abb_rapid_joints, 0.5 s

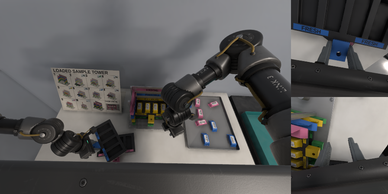R joints 87 8 -120 129 -70 -23 93, 334 -116 164, 6 -2 -100, -90 -43 -4, 42. L joints 57 58 -117 133 -33 -48 81, 262 274 78, 14 -20 -97, -82 -57 -1, 36. Torso joints 939. Base. Head 1 56. Camera 121 3 773, 56 1 -83, 2 -100 0
T_ROB_R: MoveAbsJ [87.3,7.5,-120.4,128.9,-69.8,-23.2,93.2], vmax, fine, tool0;
T_ROB_R: g_MoveTo 41.6;
T_ROB_L: MoveAbsJ [57.2,58.4,-116.6,132.6,-33.3,-48.1,81.2], vmax, fine, tool0;
T_ROB_L: g_MoveTo 35.6;
Set_torso [938.6];
Set_base [0.0,0.0,0.0];
Set_head [1.0,55.9];

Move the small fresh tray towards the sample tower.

T_ROB_R: MoveAbsJ [82.4,24.3,-125.4,131.4,-67.5,-29.7,124.3], vmax, fine, tool0;
T_ROB_L: MoveAbsJ [64.9,20.9,-121.1,130.7,-58.2,-46.8,96.6], vmax, fine, tool0;
T_ROB_L: g_MoveTo 19.6;
